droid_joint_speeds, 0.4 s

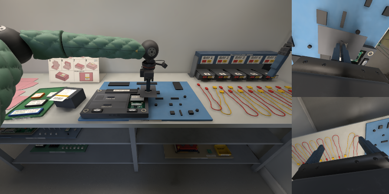R joints 6 110 16 119 -61 98 -147, 524 -510 1104, 0 0 -100, 0 100 0, 110. L joints 110 27 -101 105 -73 85 -14, 705 -15 938, -1 2 -100, -100 0 1, 7. Torso joints 477. Head 0 33. Camera 149 -4 1255, 83 0 -56, 0 -100 0

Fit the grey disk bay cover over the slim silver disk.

[0.00, 0.00, 0.00, -0.01, 0.00, 0.00, -0.01, 0.00, 0.05, 0.29, -0.05, 0.36, -0.02, -0.01, 0.06, 1.00, 0.000, 0.00, 0.00]
